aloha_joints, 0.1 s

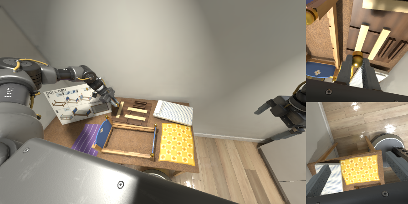R joints 127 54 -125 117 -77 17 47, 450 -397 421, 0 0 -100, -98 -18 0, 110. L joints 90 57 -121 83 -45 25 34, 518 411 215, 2 -42 -91, 100 5 0, 20. Torso joints 907. Base. Camera 125 20 818, 62 17 -77, 26 -97 0
[1.571, 0.989, -2.113, 1.451, -0.792, 0.434, 0.594, 0.18, 2.220, 0.950, -2.183, 2.038, -1.351, 0.296, 0.827, 1.00, 0.907, 0.000, 0.000, 0.000]

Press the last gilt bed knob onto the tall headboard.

[1.573, 0.989, -2.113, 1.453, -0.794, 0.435, 0.595, 0.00, 2.222, 0.949, -2.183, 2.038, -1.352, 0.298, 0.826, 1.00, 0.907, 0.000, 0.000, 0.000]
